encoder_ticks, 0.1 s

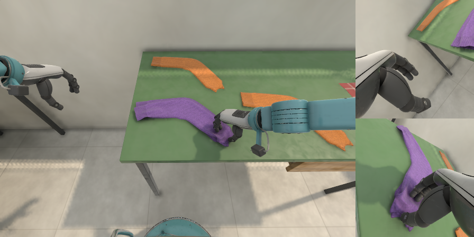R joints 104 55 -123 127 38 -37 57, 441 -160 819, 2 1 -100, 75 66 2, 37, tips 16 20 124, 21 72 126, 4 72 125. L joints 61 76 -48 118 68 -63 27, 502 339 933, 0 0 -100, -97 25 0, 56, tips 15 -11 124, 21 -82 125, 4 -82 125. Torso joints 243. Base. Head 0 54. Camera 167 0 1287, 58 0 -81, 0 -100 0
3232,2679,647,3490,2476,1629,2692,37,16,20,124,21,72,126,4,72,125,2742,2913,1503,3389,2823,1326,2351,56,15,-11,124,21,-82,125,4,-82,125,243,0,0,2048,2048,2666

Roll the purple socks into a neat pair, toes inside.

3215,2677,651,3484,2459,1632,2698,29,16,24,124,21,66,126,4,67,125,2742,2912,1503,3388,2822,1325,2351,56,15,-11,124,20,-82,125,4,-82,125,243,0,0,2048,2048,2666
